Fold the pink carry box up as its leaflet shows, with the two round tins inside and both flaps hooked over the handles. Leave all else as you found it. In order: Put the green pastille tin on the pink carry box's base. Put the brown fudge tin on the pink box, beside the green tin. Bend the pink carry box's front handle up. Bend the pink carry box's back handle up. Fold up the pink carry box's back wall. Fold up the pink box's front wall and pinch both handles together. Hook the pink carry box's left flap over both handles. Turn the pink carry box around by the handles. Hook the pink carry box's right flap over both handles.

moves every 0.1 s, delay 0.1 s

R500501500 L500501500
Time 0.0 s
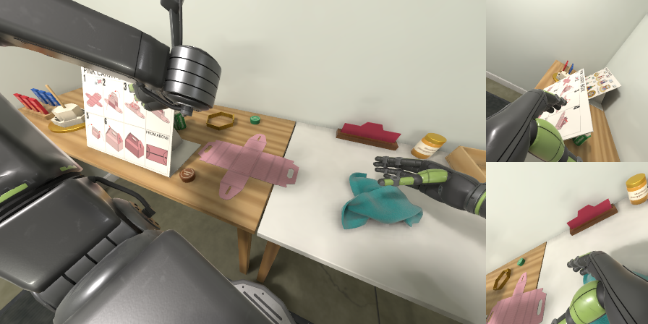C545 R584574318418535545554523581096t515488623i521606624m504606625r487607622l472604602e612597213 L453538353496542591600500504096t515512623i521394624m504394625r487393622l472396602e415494295 E537545

E491500
E469499
E436498
E403497
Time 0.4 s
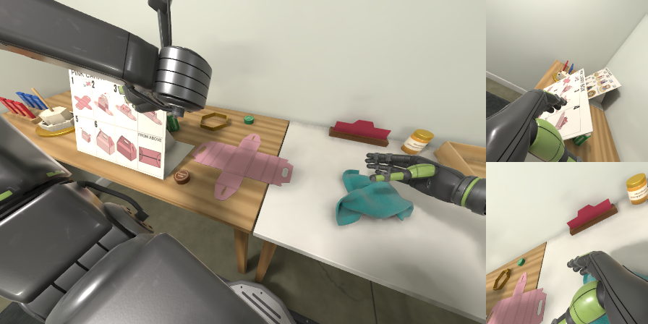C545 R574574326413535536545523586096t515488623i521606624m504606625r487607622l472604602e613597226 L440538348486542590599500515096t515512623i521394624m504394625r487393622l472396602e409494285 E531545

E376496
E361496
E358496
E369496
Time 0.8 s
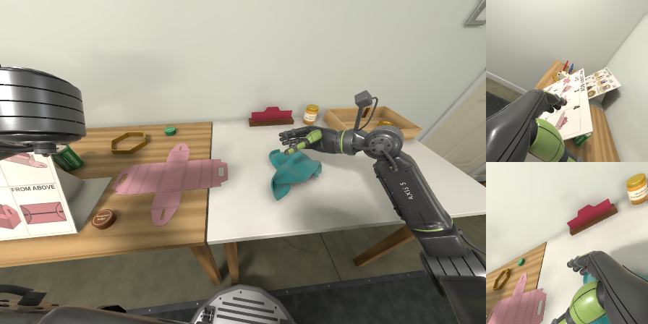C544 R512574351408535484493523597096t515488623i521606624m504606625r487607622l472604602e598598286 L387538299441542569576500565096t515512623i521394624m504394625r487393622l472396602e393495229 E499544

E393497
E427498
hold
hold
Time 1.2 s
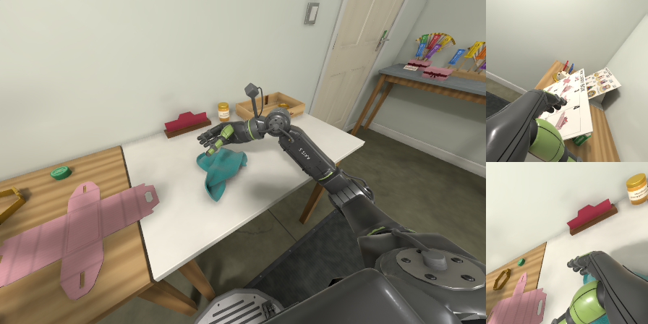C543 R466574347420535451457523587096t515488623i521606624m504606625r487607622l472604602e570598319 L369538252420542542546500589096t515512623i521394624m504394625r487393622l472396602e401495190 E477543

L501501500
hold
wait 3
R501499500 L500499500
R501494500e500492501 L500494500e501493499
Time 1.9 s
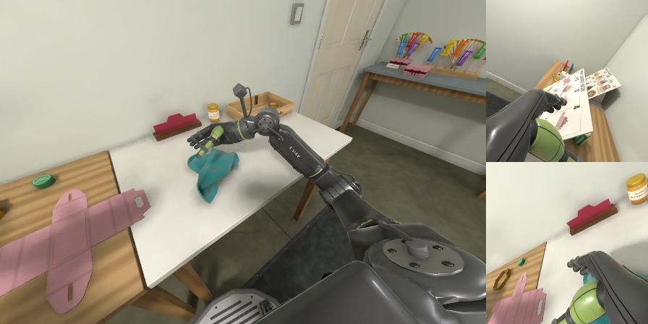C543 R464574347421535450455523586096t515488623i521606624m504606625r487607622l472604602e568598321 L369538250419542541545500589096t515512623i521394624m504394625r487393622l472396602e402495188 E476543

R501486500e500484500 L501486500e501485499
R500480500e499478501 L501480500e501479498
R500476500e499476503 L500476500e502479497
R500477500e499477502 L500477500e502479497
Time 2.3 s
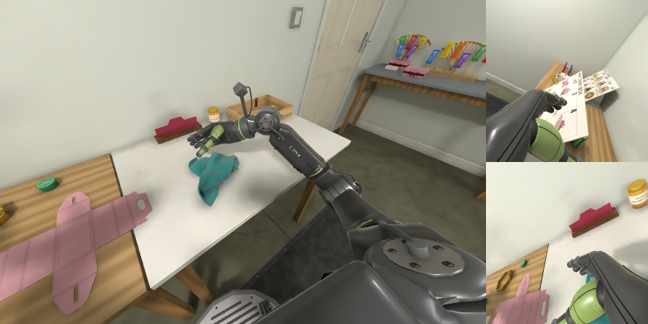C543 R464573347421535450455523586096t515488623i521606624m504606625r487607622l472604602e568596321 L369537250419542541545500589096t515512623i521394624m504394625r487393622l472396602e403494187 E476543

R500479499e499478501 L500479499e501479498
R500480499e499478501 L501479499e501479499
R501480500e500478501 L501480500e501479499
R501482500e500479500 L500482500e500480500
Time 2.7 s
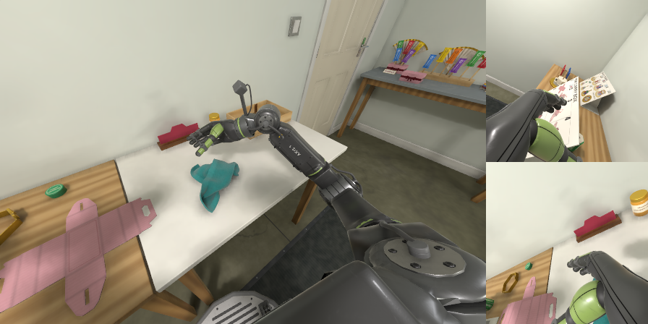C543 R464573347421535450455523586096t515488623i521606624m504606625r487607622l472604602e568597321 L369536249419542541545500589096t515512623i521394624m504394625r487393622l472396602e403495187 E476543

R501481500e500479500 L500481500e500479500
R500480500e500478501 L501481500e501479500
R500482500e500479501 L501482500e501479500
R500487500e501482498 L501487499e499480502
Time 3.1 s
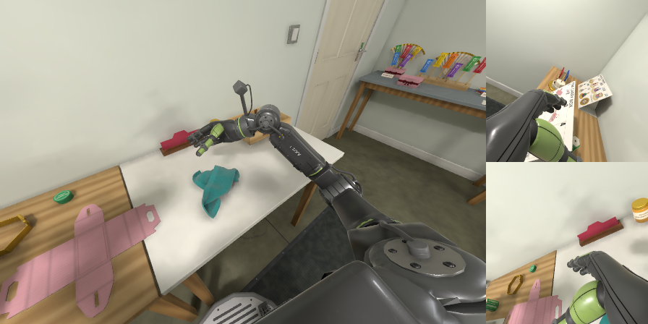C543 R464573347421535450455523586096t515488623i521606624m504606625r487607622l472604602e568597321 L369537250419542541545500589096t515512623i521394624m504394625r487393622l472396602e403495187 E476543

R501494499e501489498 L500494499e498487502
L500499500
hold
hold
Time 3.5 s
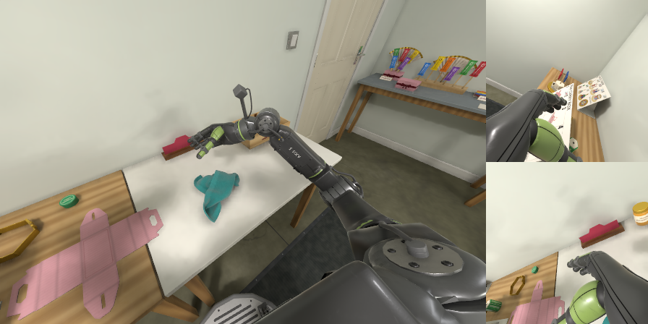C543 R464575346421535450455524586096t515488623i521606624m504606625r487607622l472604602e569598320 L369539250419542541545500589096t515512623i521394624m504394625r487393622l472396602e402495188 E476543

hold
hold
Lt511493502i500495498m500498500
Lt543468499i502485493m500490498r500495498l499499499
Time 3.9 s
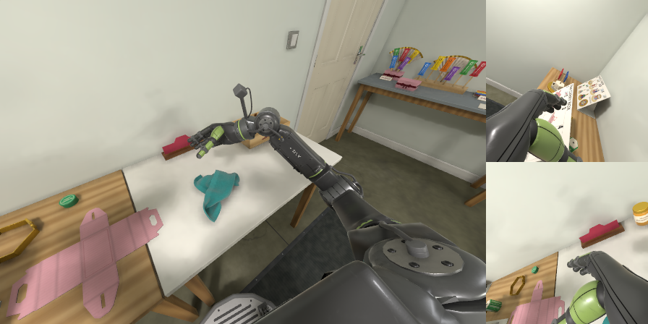C543 R464575347421535450455523586096t515488623i521606624m504606625r487607622l472604602e569598320 L369539250419542541545500589096t517511623i521394624m504393625r487393622l472396602e402495188 E476543

Lt559437483i504470481m500476494r498486495l496494496
Lt546414463i505471479m500461483r496472485l492487489
Lt503412452i504475478m500465480r496470480l490485487
Lt485442465m501482487r497479484l492487487
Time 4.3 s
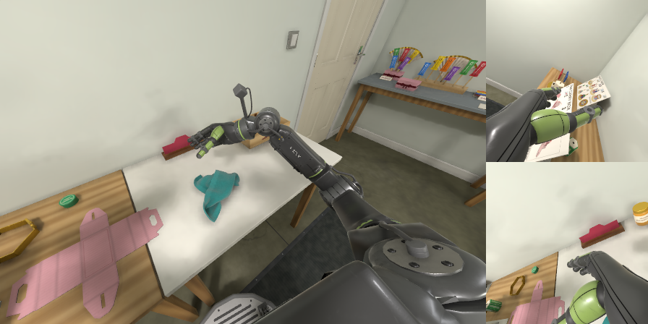C543 R464575347421535450455523586096t515488623i521606624m504606625r487607622l472604602e569598320 L369539250419542541545500589062t580441601i525366607m504361615r485373613l467389598e402495188 E476543

Lt483474485i501496496m501492491r499493494
Lt490494499i498507508m500501500l498495495
Lt495509508i491535526m499533518r500516511l498499498
Lt489523512i491566529m499584512r503565516l503531514
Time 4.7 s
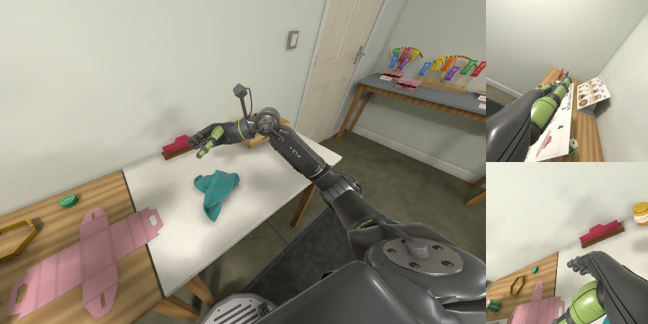C543 R464575347421535450455523586096t515488623i521606624m504606625r487607622l472604602e569598320 L369538250419542541545500589029t560400577i525362603m504351605r483360603l461380589e402495188 E476543

Lt480537509i494576519m501598479r506595485l512570504
Lt468545497i498559505m503571456r507580454l516576475
Lt474534493r504538450l510550459
Lt482522494l506516469
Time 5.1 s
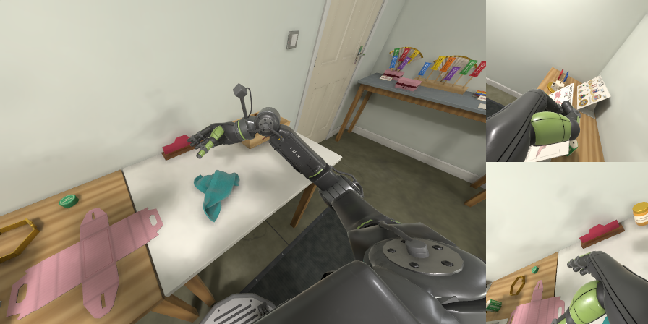C543 R464575347421535450455523586096t515488623i521606624m504606625r487607622l472604602e569598320 L369539250419542541545500589000t534440586i517441627m505454588r489458582l472457584e402495188 E476543

Lt492509499m500502493r500500492l504501489
Lt496504498i500506498m500501494r500500497l502500495
Ri499500500m500496500 Lm500500495l501499496
Ri497500500m500476497r500484501l500495502
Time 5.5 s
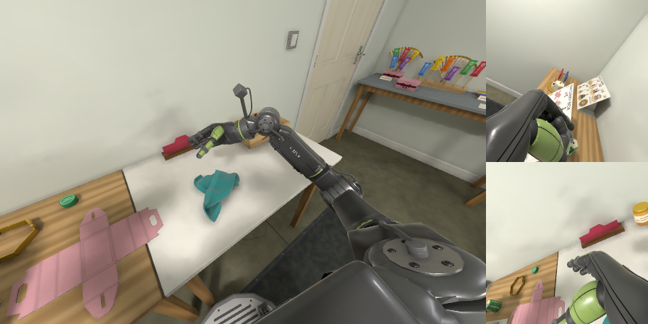C543 R464574347421535450455523586096t515488623i521606624m504606625r487607622l472604602e569598320 L369539250419542541545500589000t522455582i517449625m506457576r490460566l478462562e402495188 E476543

Ri496500500m501449480r500456492l502471507 Li500502499
Ri495500500m502444456r502437465l506442492 Li500502500l500500499
Rm502464456r503451448l507441464 Li500502500
Rm501486472r502477456l505465455 Li500502500
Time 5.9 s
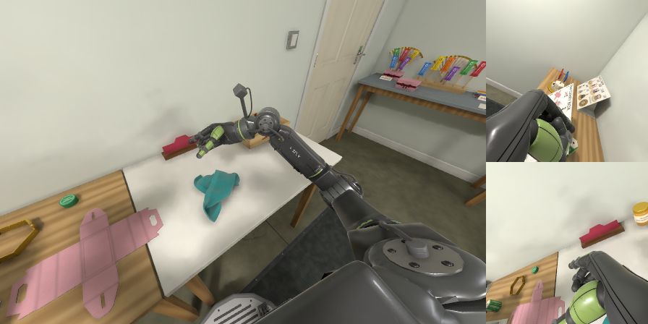C543 R464574347421535450455523586075t515488623i516605624m505549595r488551602l475560605e569598320 L369538250419542541545500589000t521456580i517452624m506456574r490460566l478461560e402495188 E476543

Rl501491468 Li500499500
Rm500499495r500500495l500500488 Li500499500
R500501500r500500498
Rr500500498l501500498 Li500501500
